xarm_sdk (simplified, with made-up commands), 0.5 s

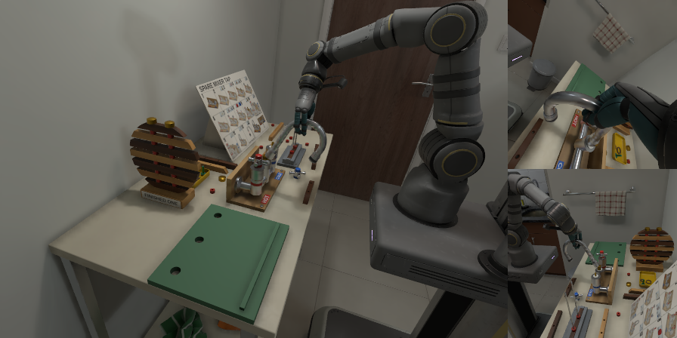R 405 -41 217, -5 1 -100, 22 98 0, 0, tips 12 35 104, 19 40 105, 5 42 104. Base. Camera 303 693 493, 27 -83 -49, -94 -34 6
arm.set_servo_cartesian([404.6, -40.7, 217.4, -179.9, -3.1, 167.3])
arm.set_gripper_position(0)
arm.move_thumb(12.0, 35.3, 104.2)
arm.move_index(18.8, 40.3, 104.9)
arm.move_middle(4.8, 42.1, 103.7)
base.move(0.0, 0.0, 0.0)

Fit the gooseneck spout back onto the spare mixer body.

arm.set_servo_cartesian([419.0, -40.8, 218.5, -179.9, -3.0, 167.3])
arm.move_thumb(14.4, 42.4, 102.0)
arm.move_index(17.0, 33.1, 101.8)
arm.move_middle(5.2, 41.0, 103.5)
base.move(0.1, -0.1, 0.0)
